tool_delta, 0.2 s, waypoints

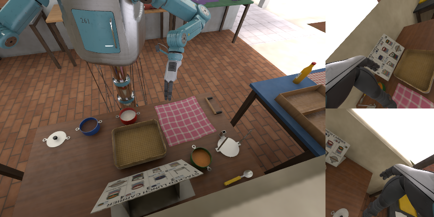R -616 315 383, 0 100 1, 4 1 -100, 96, tips 15 -12 123, 21 106 124, 4 106 125. L 34 493 507, 0 100 0, 13 0 99, 96, tips 15 12 123, 21 -106 124, 4 -106 125. Base. Camera 1664, 1 79 62, 100 -1 0

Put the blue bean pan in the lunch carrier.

R499497500500500500500t500500500 L501503499500500500500 B474490475
